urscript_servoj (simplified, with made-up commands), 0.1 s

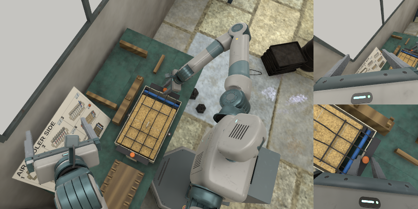R joints 49 82 -86 136 -137 55 46, 409 -379 82, 32 11 -94, 35 -94 1, 40. L joints -11 139 49 94 -43 56 -10, 576 197 818, 66 -44 -61, -69 -68 -25, 128. Torso joints 894. Base. Camera 308 267 1460, 8 -36 -93, -92 -39 7
right: servoj([0.8572, 1.4322, -1.4970, 2.3682, -2.3865, 0.9598, 0.8016])
right: rq_move(176)
left: servoj([-0.1857, 2.4292, 0.8614, 1.6443, -0.7441, 0.9823, -0.1784])
left: rq_move(0)
set_torso([0.894])
set_base([0.000, 0.000, 0.0000])

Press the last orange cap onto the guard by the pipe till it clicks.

right: servoj([0.8558, 1.4359, -1.4976, 2.3720, -2.3918, 0.9587, 0.8047])
right: rq_move(177)
left: servoj([-0.1866, 2.4288, 0.8607, 1.6460, -0.7449, 0.9803, -0.1779])
set_base([0.000, 0.000, 0.0001])
